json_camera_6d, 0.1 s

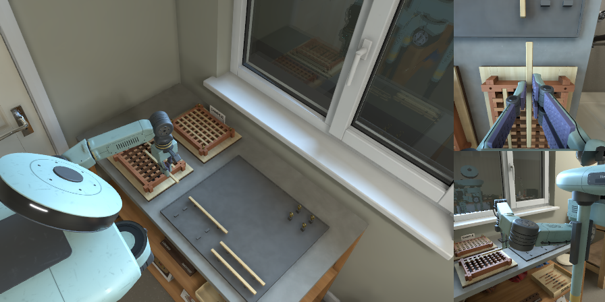R -234 72 1466, -4 67 74, -72 50 -48, 9. Base. Camera 1250, 4 -66 -75
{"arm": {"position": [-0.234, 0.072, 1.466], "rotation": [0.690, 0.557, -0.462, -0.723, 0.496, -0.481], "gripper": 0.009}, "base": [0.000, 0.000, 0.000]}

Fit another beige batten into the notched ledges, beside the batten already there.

{"arm": {"position": [-0.259, 0.037, 1.501], "rotation": [0.689, 0.567, -0.452, -0.724, 0.496, -0.480], "gripper": 0.000}, "base": [0.000, 0.000, 0.000]}
